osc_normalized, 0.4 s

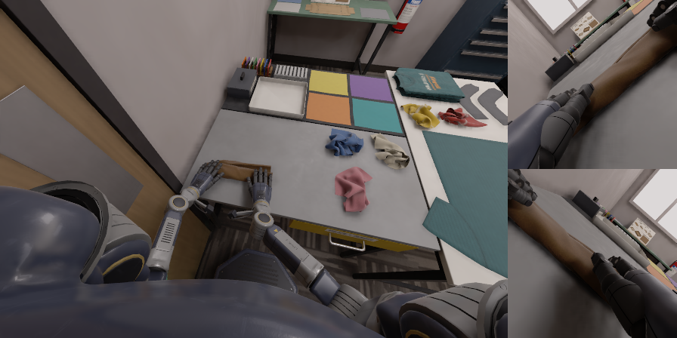R 421 66 738, 37 6 -93, 91 16 38, 30, tips 56 104 74, 26 143 96, 4 153 102, -18 145 98, -40 123 85. L 421 277 734, 37 -5 -93, -92 13 -38, 30, tips 56 -104 74, 26 -144 97, 4 -153 102, -18 -146 97, -40 -123 85. Base. Head 12 58. Camera 99 15 1462, 52 11 -85, 21 -98 0

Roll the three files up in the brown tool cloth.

[0.000, 0.001, -0.027, 0.000, 0.000, 0.000, 0.38, 0.000, 0.000, 0.000, 0.000, 0.000, 0.000, 0.000, 0.000, 0.000, 0.000, 0.000, 0.000, 0.000, 0.000, 0.000, 0.004, 0.000, -0.009, 0.000, 0.000, 0.000, 0.39, 0.000, 0.000, 0.000, 0.000, 0.000, 0.000, 0.000, 0.000, 0.000, 0.000, 0.000, 0.000, 0.000, 0.000, 0.000, 0.000, 0.000, 0.000, 0.000, 0.000]
